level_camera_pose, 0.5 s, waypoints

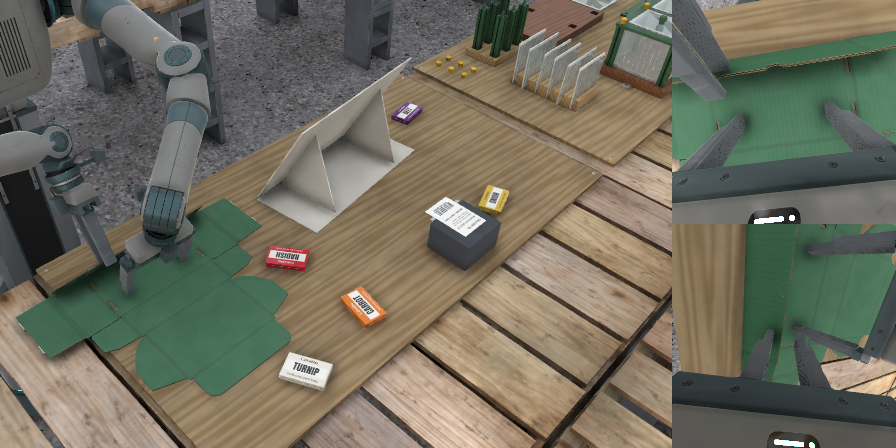R -465 1016 988, 33 89 -33, 63 -46 -63, 34. L -370 1065 995, -26 93 26, 70 0 71, 128. Base. Camera 1083, 1 68 73, 100 -2 0
R384754497533589467563454437034 L408766499474593526570500571128 B500500500

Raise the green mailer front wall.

R374756508518597483569476432014 L408765499474593526570500571128
